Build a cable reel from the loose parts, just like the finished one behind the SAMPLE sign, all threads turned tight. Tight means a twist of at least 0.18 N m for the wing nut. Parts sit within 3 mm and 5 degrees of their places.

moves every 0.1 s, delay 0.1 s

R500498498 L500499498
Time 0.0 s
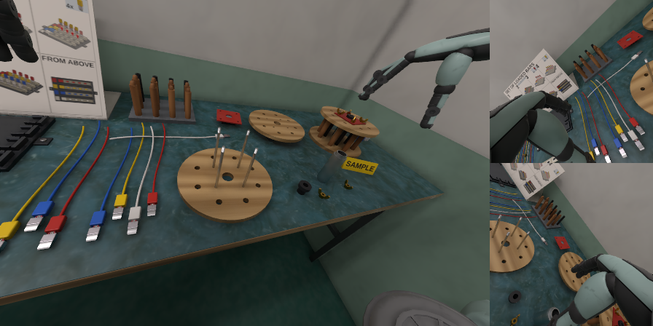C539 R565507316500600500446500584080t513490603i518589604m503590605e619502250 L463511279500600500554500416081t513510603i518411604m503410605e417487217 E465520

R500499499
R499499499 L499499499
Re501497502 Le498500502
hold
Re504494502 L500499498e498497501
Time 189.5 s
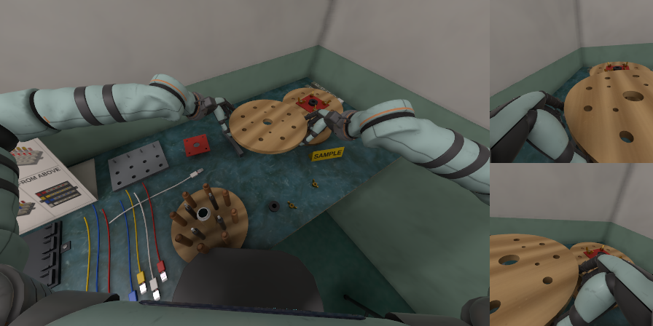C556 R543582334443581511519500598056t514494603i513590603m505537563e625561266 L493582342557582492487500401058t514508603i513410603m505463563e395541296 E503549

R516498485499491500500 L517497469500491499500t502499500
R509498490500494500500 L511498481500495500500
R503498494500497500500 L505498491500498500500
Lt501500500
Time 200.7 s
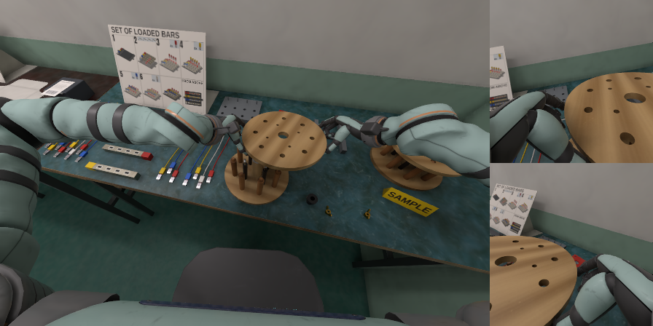C556 R551582327442581503505500600052t515494603i513579606m505537563e632554253 L501582328558581500500500400057t514507602i513411604m505463563e401543301 E503549

Ri501498500 B498498508
B498498505
B499499503
Li500501501
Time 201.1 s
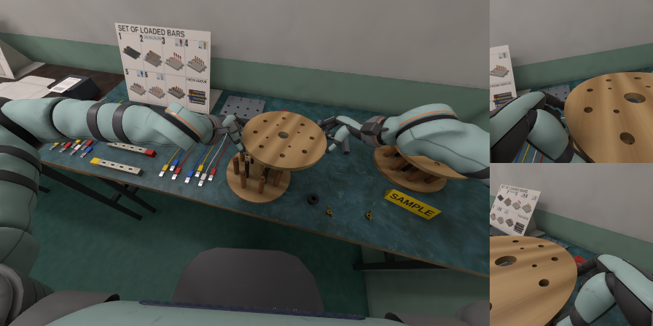C556 R551582327442581503505500600052t515494603i513579606m505537563e632554254 L501582328558581500500500400057t514507602i513411603m505463563e401543301 E503549

Ri501498501 B499499502
B498498505
Ri501497501 B498498508
B498497510
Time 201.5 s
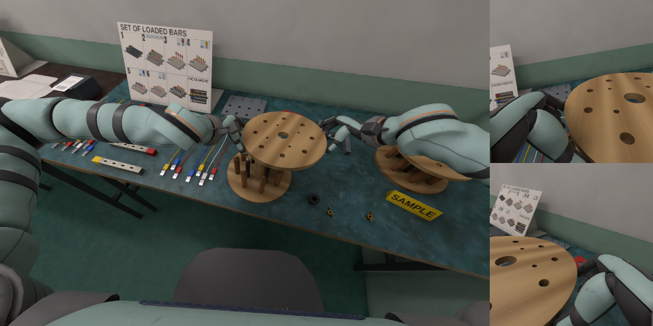C556 R551582327442581503505500600052t516493603i513580606m505537563e632554253 L501582328558581500500500400057t514507602i512411604m505463563e401543301 E503549

B497496511
B496496513
Ri501498500 Li501502501 B495496515
B495495516
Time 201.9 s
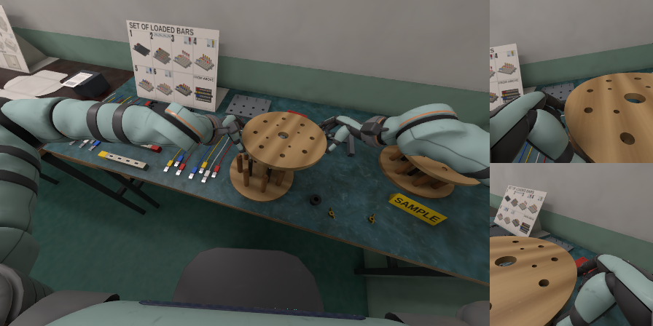C556 R551582327442581503505500600052t516493603i513579606m505537563e632553253 L501582328558581500500500400057t514507602i512411604m505463563e401543301 E503549

B496495516
B496495517
Li502502501 B495495517
B495495515
